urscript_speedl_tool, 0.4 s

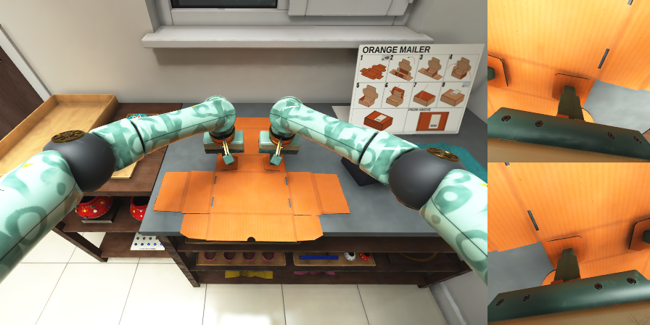R 95 508 465, -5 98 18, -100 -5 1, 0. L -50 508 467, 5 98 17, -100 5 1, 0. Base. Head 2 48. Camera 1290, 0 74 67, 100 0 0

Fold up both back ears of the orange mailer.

speedl(in_tool([-0.022, -0.042, -0.120, 0.01, 0.04, 0.00]), a=5) # right
rq_move(255) # right
speedl(in_tool([-0.022, 0.042, -0.120, 0.00, 0.03, 0.00]), a=5) # left
rq_move(255) # left
set_base([0.000, 0.000, 0.000])
set_head([0.00, 0.00])
